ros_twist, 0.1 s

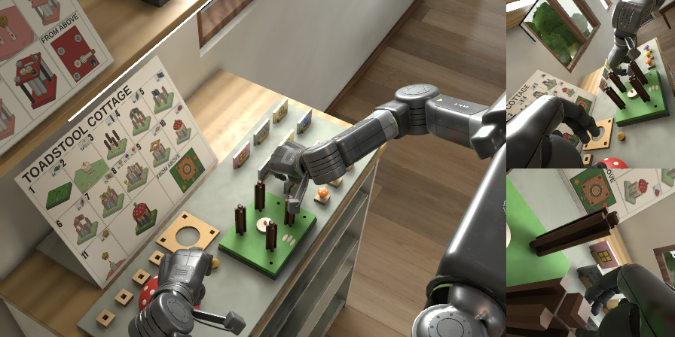R 466 -141 906, 0 -43 -91, 100 0 0, 21, tips 15 29 124, 23 65 125, 6 64 125, -10 40 67, -21 39 60. L 428 256 1042, 13 -28 -95, -40 86 -31, 30, tips 14 -24 124, 24 -69 125, 6 -69 125, -10 -40 66, -21 -39 59. Base. Camera 41 686 2014, 35 -55 -76, -84 -54 0

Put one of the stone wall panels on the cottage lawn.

right_twist: {linear: {x: 0.000, y: 0.000, z: 0.000}, angular: {x: 0.00, y: 0.00, z: 0.00}}
right_gripper: {position: 0.020}
right_thumb: {thumb_x: 0.000, thumb_y: 0.000, thumb_z: 0.000}
right_index: {index_x: 0.000, index_y: 0.000, index_z: 0.000}
right_middle: {middle_x: 0.000, middle_y: 0.000, middle_z: 0.000}
right_ring: {ring_x: 0.000, ring_y: 0.000, ring_z: 0.000}
right_little: {little_x: 0.000, little_y: 0.000, little_z: 0.000}
left_twist: {linear: {x: 0.001, y: -0.015, z: 0.009}, angular: {x: 0.00, y: 0.00, z: 0.00}}
left_gripper: {position: 0.030}
left_thumb: {thumb_x: 0.000, thumb_y: 0.000, thumb_z: 0.000}
left_index: {index_x: 0.000, index_y: 0.000, index_z: 0.000}
left_middle: {middle_x: 0.000, middle_y: 0.000, middle_z: 0.000}
left_ring: {ring_x: 0.000, ring_y: 0.000, ring_z: 0.000}
left_little: {little_x: 0.000, little_y: 0.000, little_z: 0.000}
cmd_vel: {linear: {x: 0.000, y: 0.000}, angular: {z: 0.00}}
